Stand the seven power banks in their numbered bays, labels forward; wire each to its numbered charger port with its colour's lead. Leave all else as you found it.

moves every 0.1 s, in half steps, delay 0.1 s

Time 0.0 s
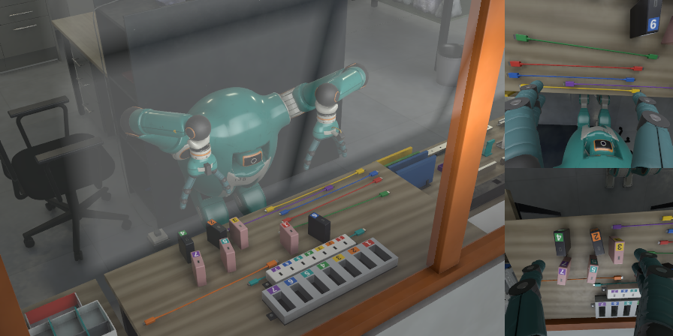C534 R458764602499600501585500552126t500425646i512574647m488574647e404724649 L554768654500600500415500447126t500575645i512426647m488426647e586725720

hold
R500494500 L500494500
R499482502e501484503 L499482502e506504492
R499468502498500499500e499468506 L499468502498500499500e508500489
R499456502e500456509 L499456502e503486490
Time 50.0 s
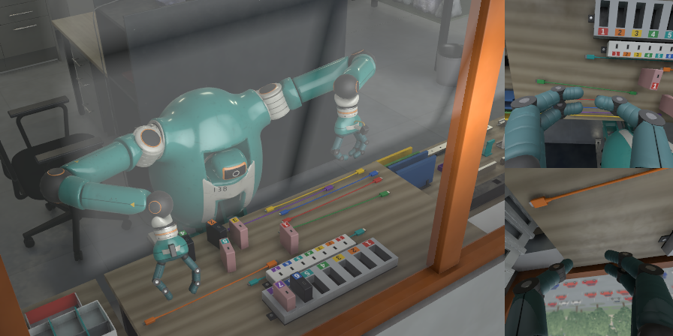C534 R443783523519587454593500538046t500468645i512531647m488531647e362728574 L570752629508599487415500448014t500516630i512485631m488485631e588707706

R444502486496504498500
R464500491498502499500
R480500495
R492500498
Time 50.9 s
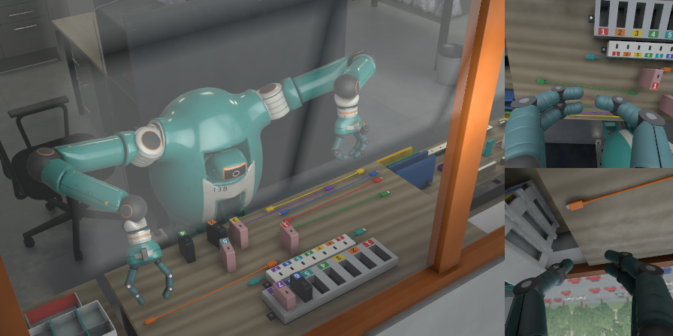C534 R429783520519585451594500535046t500468645i512531646m488531647e353720584 L570752629508599487415500447014t500516630i512485631m488485631e588707706

B495511500
B494515500
B492519500
B491522500
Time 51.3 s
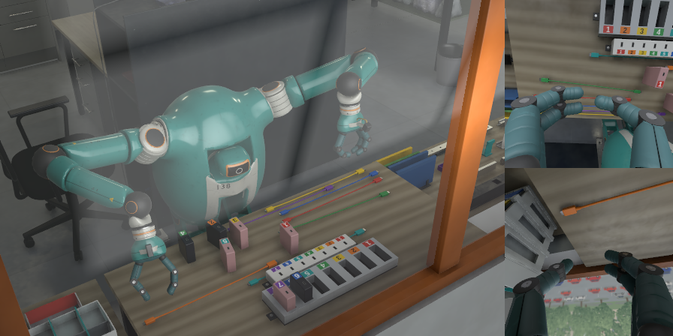C534 R433783526519585451594500535046t500468645i512531647m488531647e358720590 L574752635508599488415500447014t500516630i512485631m488485631e592707712

B489526500
B488529500
B487531500
B486533500
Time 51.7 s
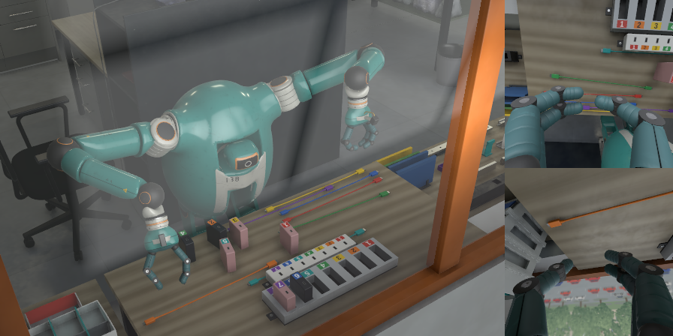C534 R440783535519585451594500535046t500468645i512531646m488531647e363720597 L581752644508599487415500447014t500516630i512485631m488485631e598707720

B485535501
B485537501
B485537500
B484537500
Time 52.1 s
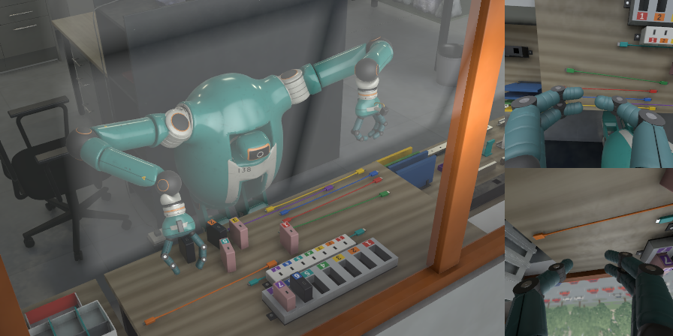C534 R451783551519585451594500535046t500468645i512531646m488531647e376720614 L592752660508599487415500447014t500516630i512485631m488485631e610707737

B484537500
B485536500
B486534500
B487532500
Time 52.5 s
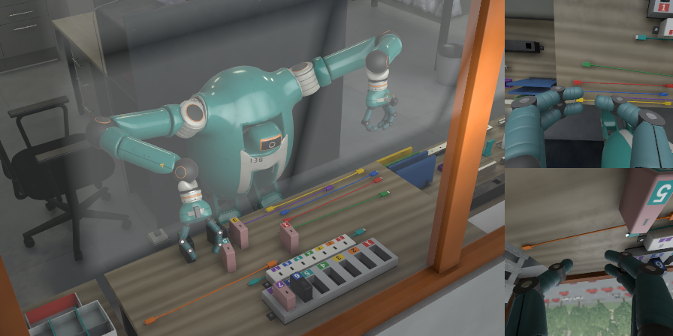C534 R462783565519585451594500535046t500468645i512531646m488531647e386720629 L602752675508599487415500447014t500516630i512485631m488485631e620707751

B487530500
B488527500
B490524500
B491521500
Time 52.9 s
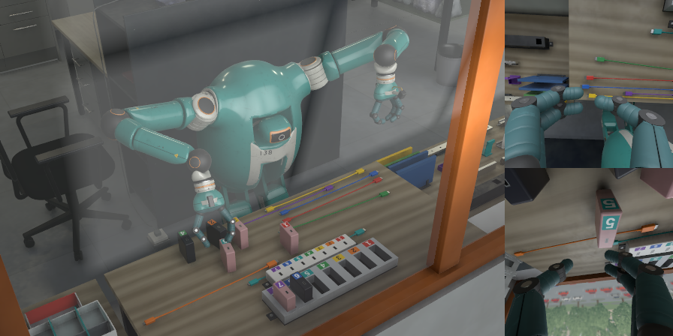C534 R468783575519585451594500535046t500468645i512531647m488531647e392720637 L609752685508599487415500447014t500516630i512485631m488485631e626707760

B493518500
B495514501
B496509501
hold
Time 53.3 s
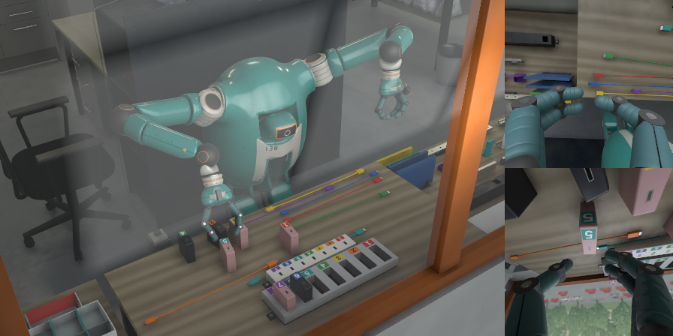C534 R474783581519585451594500535046t500468645i512531646m488531647e397720644 L614752691508599487415500447014t500516630i512485631m488485631e631707767

hold
hold
hold
R502500501
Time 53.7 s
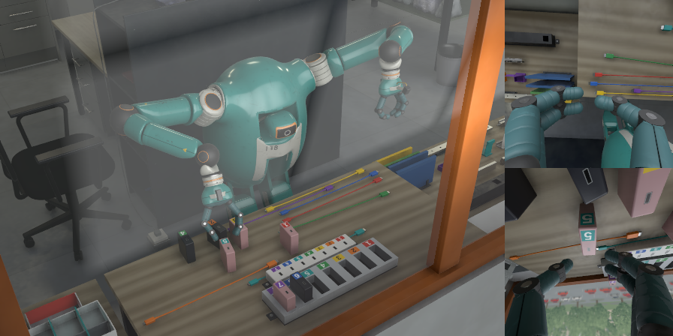C534 R473783581519585451594500535046t500468645i512531646m488531647e398720645 L614752691508599488415500447014t500516630i512485631m488485631e632707768

hold
hold
hold
hold
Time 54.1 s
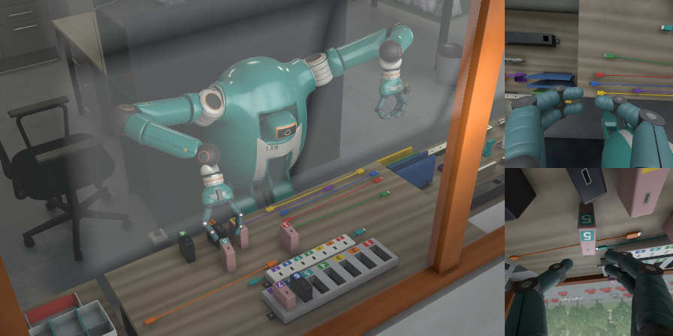C534 R473783582519585451594500535046t500468645i512531646m488531647e398720645 L614752691508599487415500447014t500516630i512485631m488485631e632707768

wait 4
R500508500
R500520500t500508499i500494499m500494499
R500534500t500503500i500497500m500497500
R500540500498502499500t500508499i500494499m500494499
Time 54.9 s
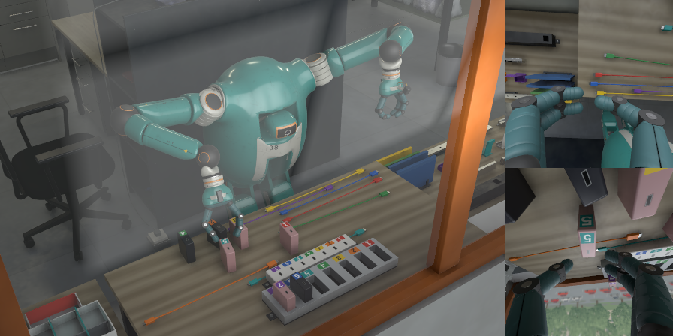C534 R473785582519585451594500535044t500469645i512530646m488530646e398721645 L614752691508599487415500447014t500516630i512485631m488485631e632707768

R500540500t500518495i500485497m500485497
R500534500t500505499i500497499m500496499
R500524500t500494501i500503501m500503501
R499518502t500489503i500507502
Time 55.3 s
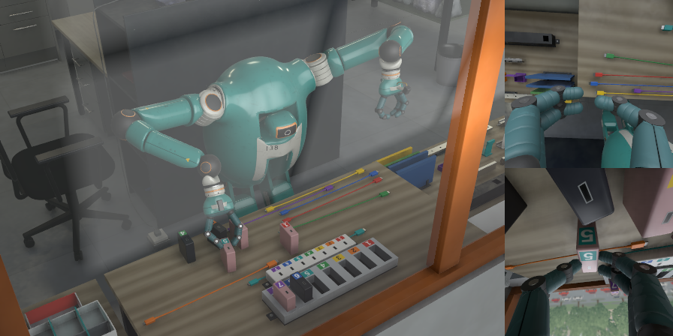C534 R473793581519584450594500534021t500482643i512521645m488519645e398724643 L614752691508599487415500447014t500516630i512485631m488485631e632707768

R501508498t500497501i500502501m500502501
Rt500513497i500491498m500490498
Rt500502500i500497500m500497500
Rt500503501i500496501m500497501
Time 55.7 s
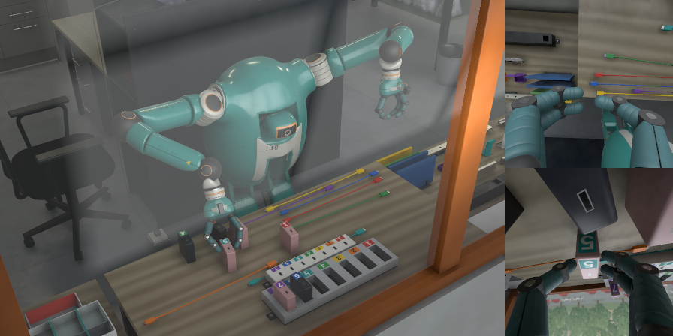C534 R473796582518585450594500534026t500479644i512522646m488521646e399725643 L614752691508599487415500447014t500516630i512485631m488485631e632707768

Rt500502500i500499500m500498500
Rt500515495i500489497m500488497
Rt500525488i500480492m500480492
Rt500528486i500478491m500478491
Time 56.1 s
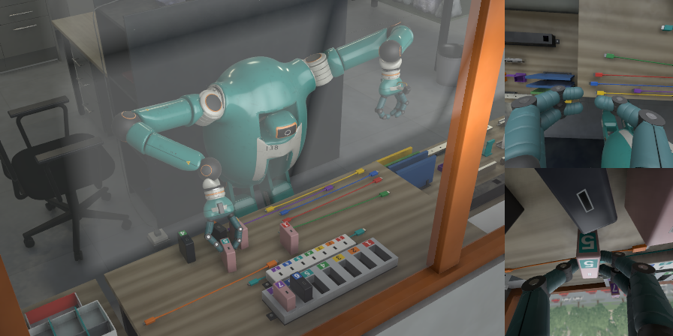C534 R473796582518585450594500534023t500480644i512521646m488520646e399725643 L614752691508599487415500447014t500516630i512485631m488485631e632707768

Rt500528486i500477491m500476490
hold
hold
R500490500
R500478500
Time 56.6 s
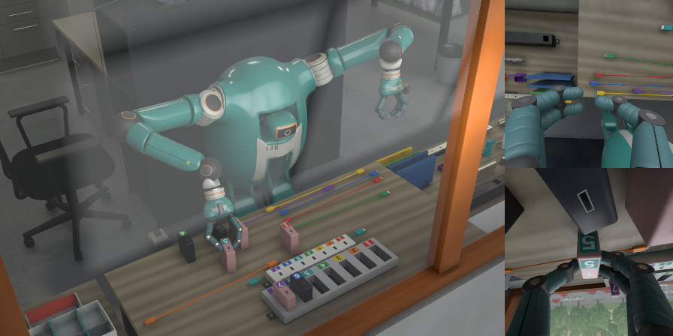C534 R473796582518585450594500534022t500481644i512520646m488520646e399725643 L614752691508599487415500447014t500516630i512485631m488485631e632707768

R500458500
R501440503
R507424499
R514418494500498500500
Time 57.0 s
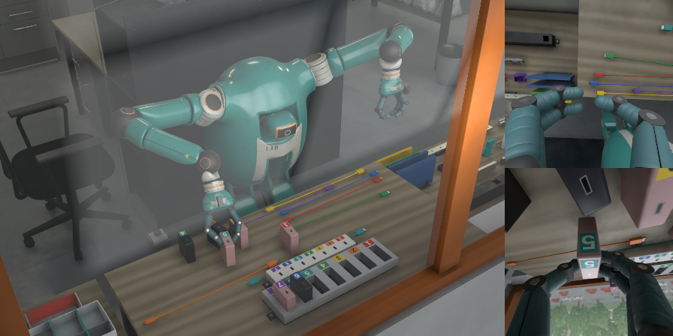C534 R474785582519585450594500534022t500481644i512520646m488520646e398720645 L614752691508599487415500447014t500516630i512485631m488485631e632707768

R530432488500496500500
R551450483500494500500
R569470474500494500500
R586486466500492500500
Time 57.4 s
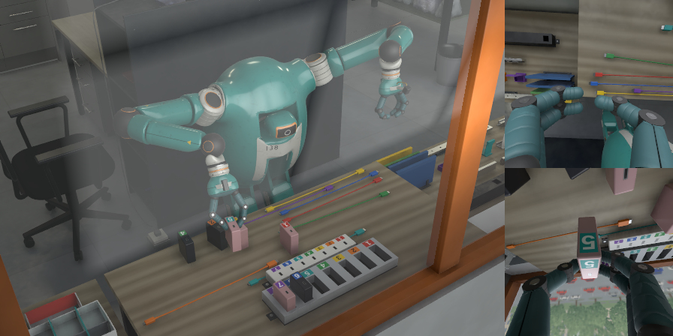C534 R482772578520585451593500538022t500481644i512520646m488520646e405725637 L614752691508599487415500447014t500516630i512485631m488485631e632707768

R594498463500490500500e580540437
R598500463500490500500
R598498463497490501500
R597504465498490499500
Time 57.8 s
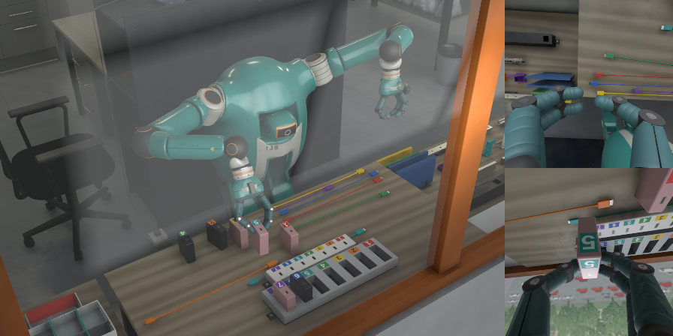C534 R503771570523585453590500544022t500481644i512520646m488520646e424733624 L614752691508599487415500447014t500516630i512485631m488485631e632707768

R595502464498490499500
R593500465498490499500
R579500470500492500500
R562500477500494500500
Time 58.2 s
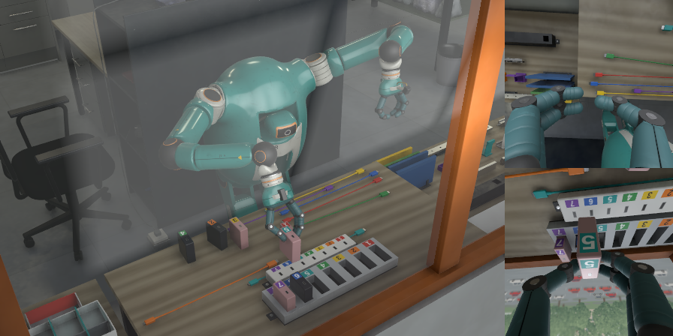C534 R522772563526585454586500550022t500481644i512520646m488520646e439737619 L614752691508599488415500447014t500516630i512485631m488485631e632707768

R541500484498496499500
R524500492498496499500
R509498495
R503498499
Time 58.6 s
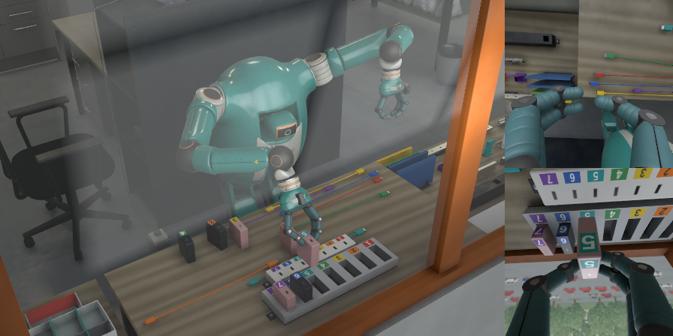C534 R532772559528585456584500554022t500481644i512520646m488520646e450738617 L614752691508599487415500447014t500516630i512485631m488485631e632707768

hold
hold
hold
hold
R504506493
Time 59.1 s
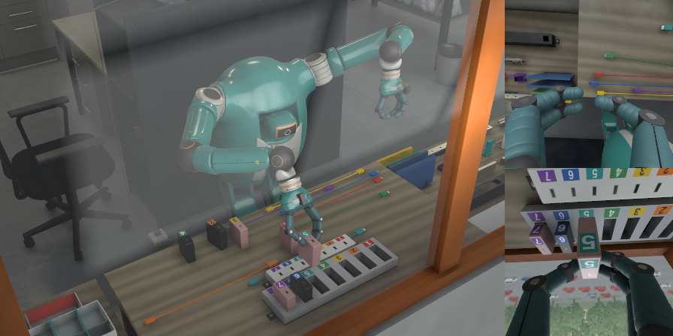C534 R533772559528585455584500554022t500481644i512520646m488520646e450738617 L614752691508599487415500447014t500516630i512485631m488485631e632707768

R508516484499500497500
R516532472
R520542463499498497500
R519548467500498496500
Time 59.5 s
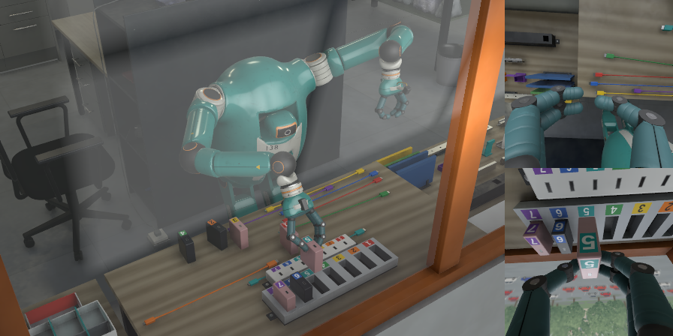C534 R535777555530584455584499554022t500481644i512520646m488520646e455741617 L614752691508599487415500447014t500516630i512485631m488485631e632707768

R513548473
R507544486
R504542497
R500538500
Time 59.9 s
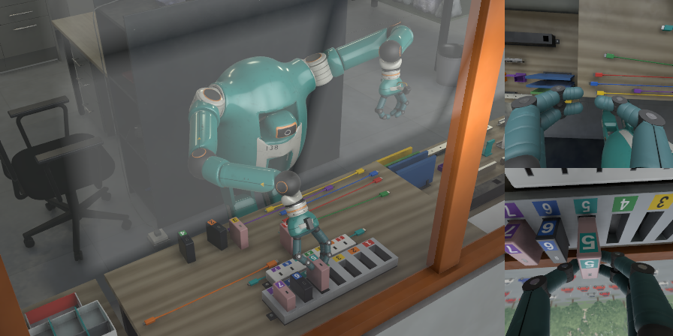C534 R538787550531584456584498555022t500481644i512520646m488520646e458745618 L614752691508599488415500447014t500516630i512485631m488485631e632707768

R500534500
R498524499
R499514502
hold
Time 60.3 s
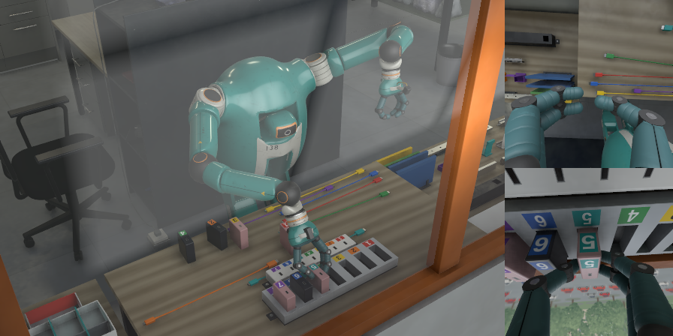C534 R538794550531584455584498555022t500481644i512520646m488520646e458749618 L614752691508599488415500447014t500516630i512485631m488485631e632707768

R499504502500500500500
hold
hold
Rt500521491i500483494m500482493
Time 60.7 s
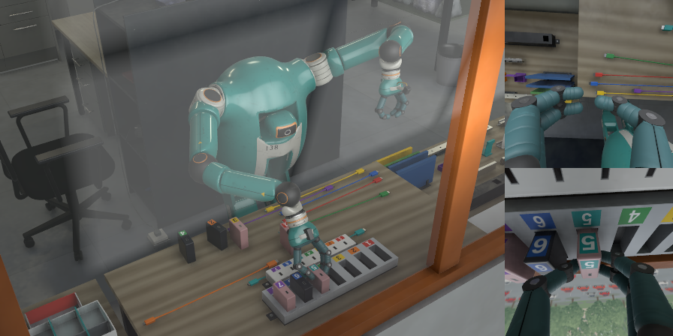C534 R538794550532583455584498555023t500480644i512520646m488520646e458749618 L614752691508599488415500447014t500516630i512485631m488485631e632707768

Rt500507497i500494498m500494498
Rt500499500i500501500m500501500
Rt500498500i500502500m500502500
Rt500497500i500503500m500503500
Rt500497500i500503500m500503500
hold
Rt500498500i500502500m500503500
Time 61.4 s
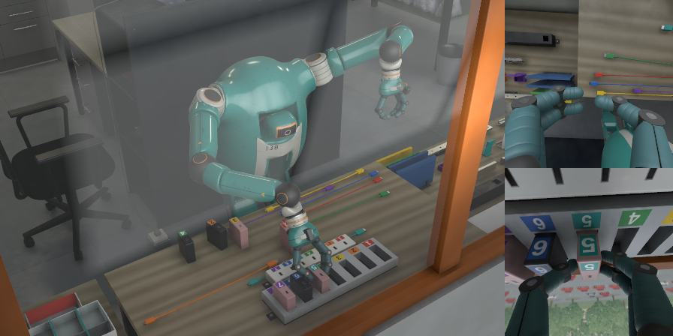C534 R538795550532584455584498555031t500476644i512524646m488524646e458750618 L614752691508599488415500447014t500516630i512485631m488485631e632707768

Rt500498501i500502500
Rt500497501
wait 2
R501498498
R501494498
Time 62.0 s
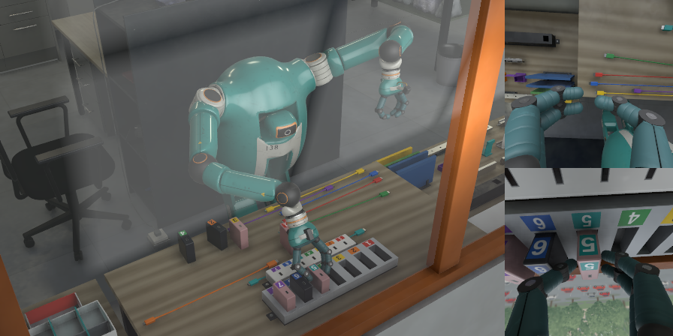C534 R538795550532584455584498555035t500474645i512526646m488526646e458750618 L614752691508599487415500447014t500516630i512485631m488485631e632707768

R500488500t500499500
R498476499
R495464502i500501500
R483456507e478474496
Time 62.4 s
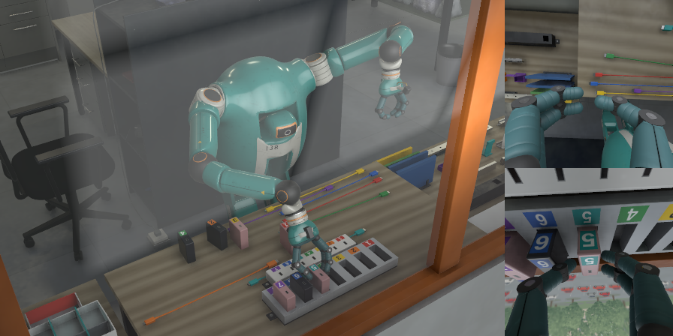C534 R538792550531584455584498555036t500473645i512526646m488526646e458748618 L614752691508599488415500447014t500516630i512485631m488485631e632707768

R468458515t500495500i500505500m500505500e459474498
R446466525500502500500
R427476531
R413490537502502501500
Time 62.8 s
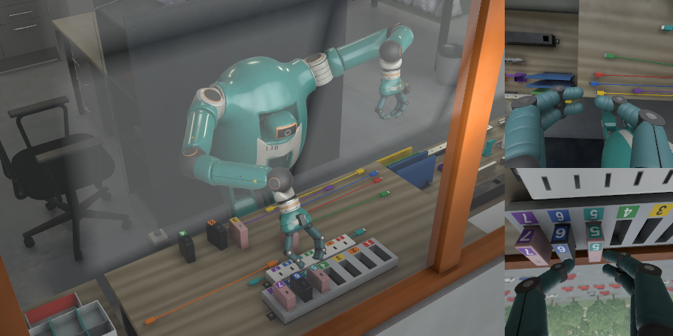C534 R531783553531583455584498554043t500469645i512529646m488529646e449743618 L614752691508599487415500447014t500516630i512485631m488485631e632707768

R406498541502502501500
R402502541501504503500
R401504543
R401502543502502501500
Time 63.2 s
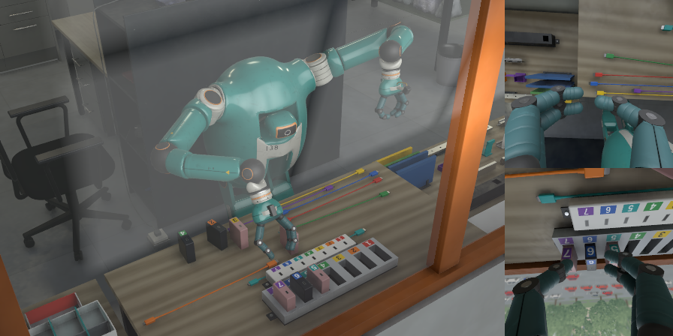C534 R510782562529584454585499552046t500468645i512531646m488531646e427740623 L614752691508599487415500447014t500516630i512485631m488485631e632707768

R403502544502502501500
R404502542500502500500e416442561
R404502542500504500500
R402502541
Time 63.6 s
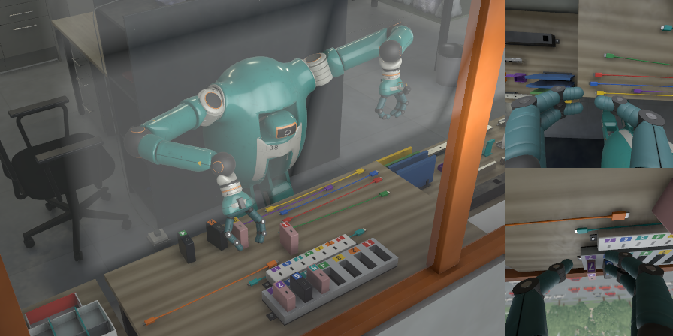C534 R488783571528584454586499551046t500468645i512531646m488531646e406731635 L614752691508599487415500447014t500516630i512485631m488485631e632707768

R402502541501502503500
R402502541501502503500
R401502543502502501500
R404502542502504501500
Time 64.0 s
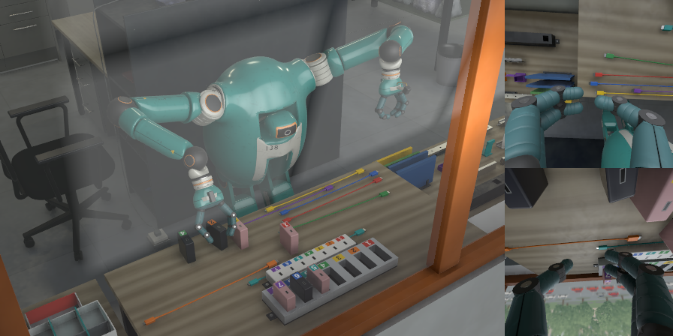C534 R466783581526584453587500548046t500468645i512531646m488531646e394713652 L614752691508599487415500447014t500516630i512485631m488485631e632707768

R407500539
R422502533501502503500
R436502526
R458502517
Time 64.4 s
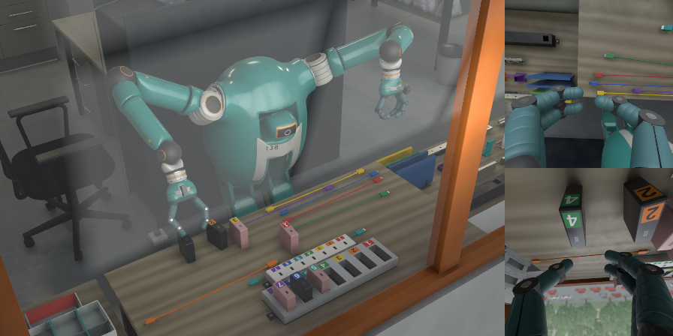C534 R446783589525585453589500546046t500468645i512531646m488531646e393697669 L614752691508599487415500447014t500516630i512485631m488485631e632707768

R475500510500502500500
R488500505
hold
hold
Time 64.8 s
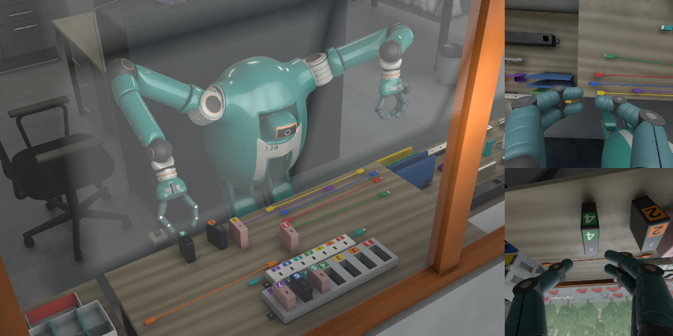C534 R440783592524585452589500546046t500468645i512531646m488531646e393694674 L614752691508599487415500447014t500516630i512485631m488485631e632707768

R500510500t500503500i500496500m500496500
R501520503500498500500i500497500m500497500
R503532504t500514497i500490498m500490498
R503540504t500503500i500498500m500498500
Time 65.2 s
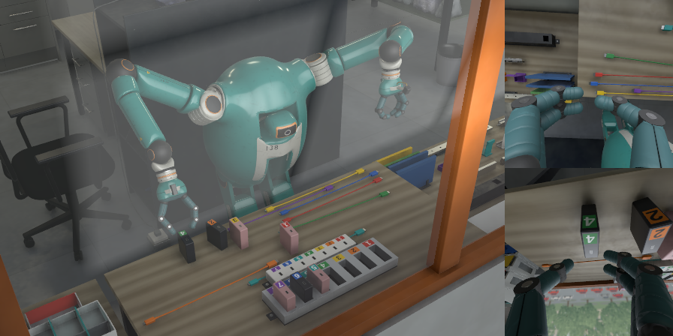C534 R440785592524585453589500546042t500470645i512529646m488529646e393694673 L614752691508599487415500447014t500516630i512485631m488485631e632707768

R501540503502500501500t500513497i500490498m500490498
R499534502t500495501i500503501m500503501
R499524502t500495501
R500514500t500492502
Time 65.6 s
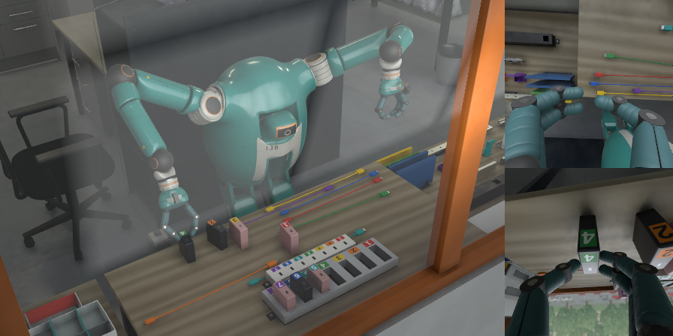C534 R440794593524585453589500546026t500479643i512522645m488522645e394697669 L614752691508599487415500447014t500516630i512485631m488485631e632707768

hold
hold
Rt500504500i500497500m500496500
Rt500505500i500496500
Rm500496500
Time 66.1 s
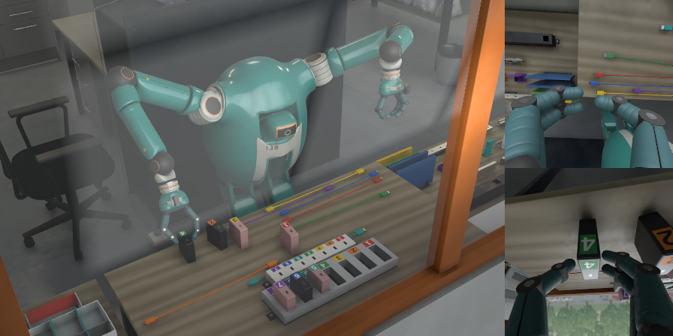C534 R440796593524585453589500546037t500472645i512526646m488526646e393698668 L614752691508599487415500447014t500516630i512485631m488485631e632707768

Rt500505500i500496500m500496500
Rt500505500i500496500m500496500
Rt500505500i500496500m500496500
Rt500501500i500501500m500500501
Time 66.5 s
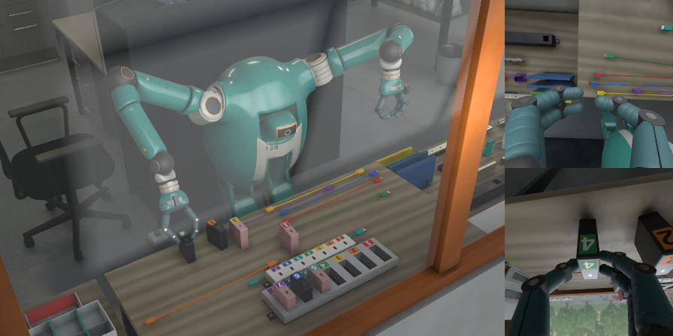C534 R440795593524585453589500546026t500478645i512522646m488522646e393698668 L614752691508599487415500447014t500516630i512485631m488485631e632707768

Rt500511496i500492498m500492498
Rt500522490i500483494m500482493
Rt500530484i500475490m500475489
Rt500528485
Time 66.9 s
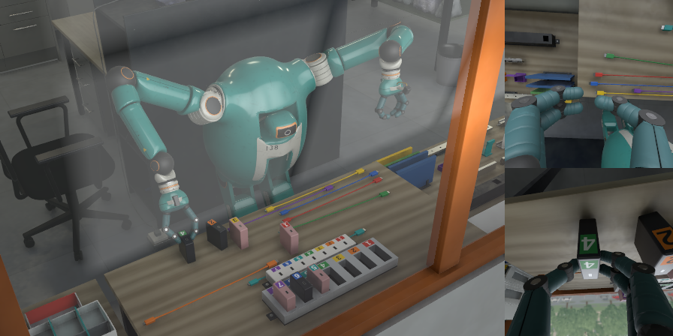C534 R440796593524585453589500546022t500481645i512520646m488520646e393698668 L614752691508599488415500447014t500516630i512485631m488485631e632707768

Rt500529485i500476490m500475490
hold
hold
R499490502
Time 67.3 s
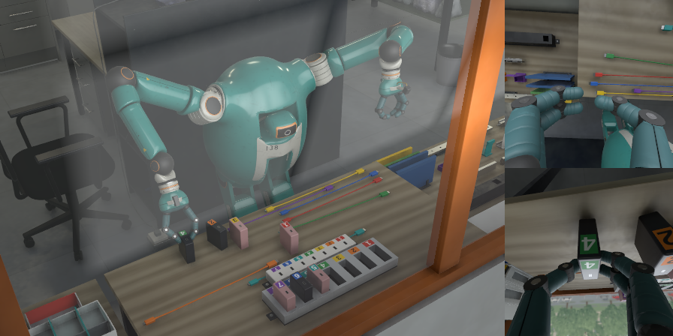C534 R440796593524585453589500546021t500482644i512520646m488520646e393698667 L614752691508599487415500447014t500516630i512485631m488485631e632707768

R499478502e497494514
R502460501e497490525
R502442501
R505426498
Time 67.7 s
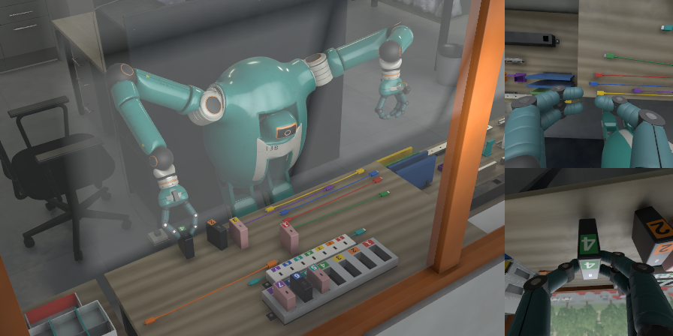C534 R440790593524585453589500546021t500482644i512520646m488520646e393696670 L614752691508599488415500447014t500516630i512485631m488485631e632707768

R515416496
R532430493500498500500
R548448488
R570468481
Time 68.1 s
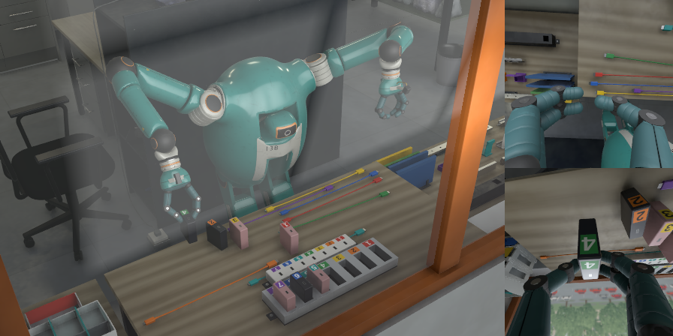C534 R445774592524585454588500547021t500482644i512520646m488520646e393694676 L614752691508599487415500447014t500516630i512485631m488485631e632708768

R587484478500498500500
R596496476
R599500475499498497500
R601500476
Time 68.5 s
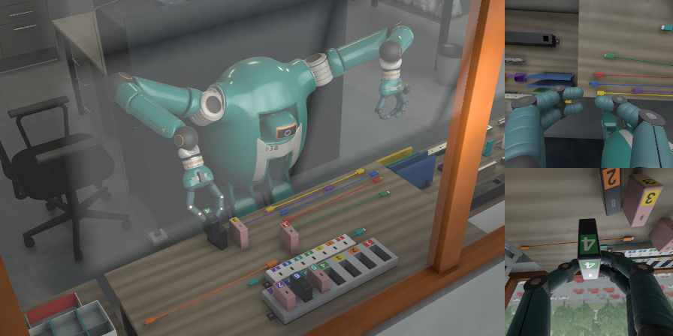C534 R464771587525585454588500548021t500482644i512520646m488520646e394701663 L614752691508599488415500447014t500516630i512485631m488485631e632708768

R602500474498498499500
R602500474e556616396 Le501500498
R602500474500498500500e576592408
R604500475500496500500
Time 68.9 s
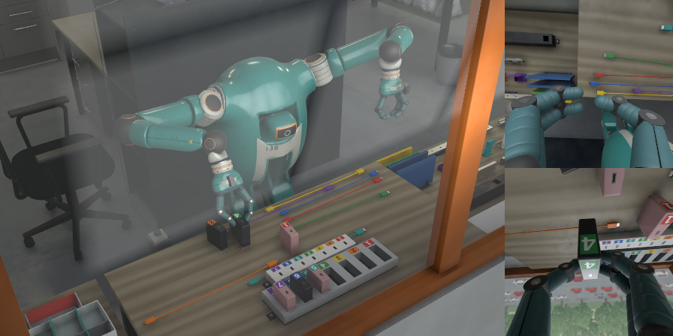C534 R487771581526585454587500549021t500482644i512520646m488520646e401726640 L614752691508599488415500447014t500516630i512485631m488485631e632708768

R600502478
R600500478t500528486m500475489
R601500476498498499500
R601502476500496500500
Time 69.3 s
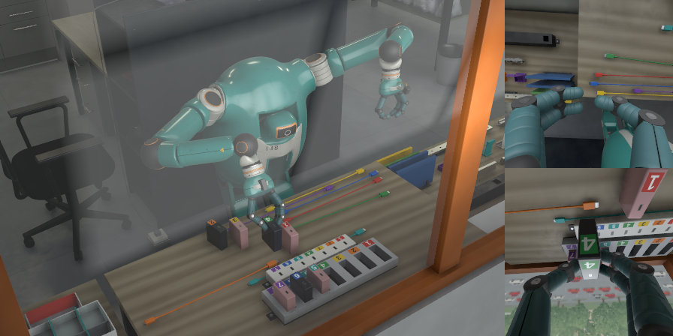C534 R509771576526585455586500551021t500482644i512520646m488520646e422739625 L614752691508599488415500447014t500516630i512485631m488485631e632708768

R599502475500496500500
R598500477
R594500477498498499500
R580500481
